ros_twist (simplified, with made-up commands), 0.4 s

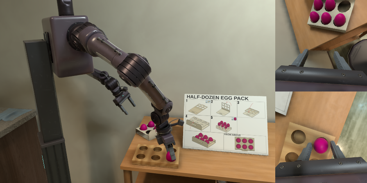R 372 -397 53, 20 -13 -97, -31 -95 7, 54. L 403 85 119, 46 -26 -85, -87 -33 -37, 74. Base. Camera -199 -1147 677, 45 84 -31, 87 -49 -5

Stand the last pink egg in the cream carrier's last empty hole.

right_twist: {linear: {x: 0.002, y: 0.001, z: 0.000}, angular: {x: 0.00, y: 0.00, z: 0.00}}
right_gripper: {position: 0.051}
left_twist: {linear: {x: 0.000, y: 0.000, z: 0.000}, angular: {x: 0.00, y: 0.00, z: 0.00}}
left_gripper: {position: 0.074}
cmd_vel: {linear: {x: 0.000, y: 0.000}, angular: {z: 0.000}}
